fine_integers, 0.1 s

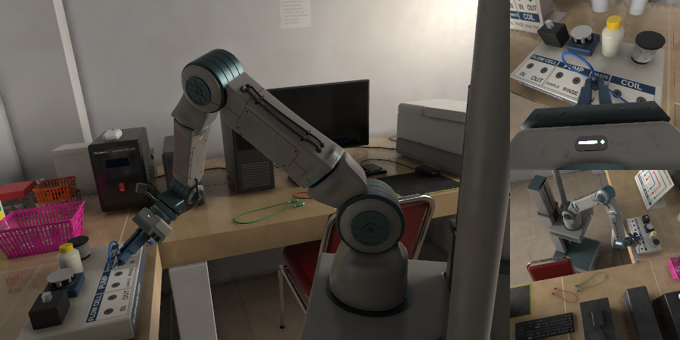R 623 5 71, 50 68 -54, 80 -60 0, 12. Base. Camera 69 629 486, 29 -91 -29, -96 -28 -8
62340,481,7090,-21687,-10918,-11900,1150,0,0,0

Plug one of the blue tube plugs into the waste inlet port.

62446,471,5887,-21710,-10872,-11800,0,4,0,0
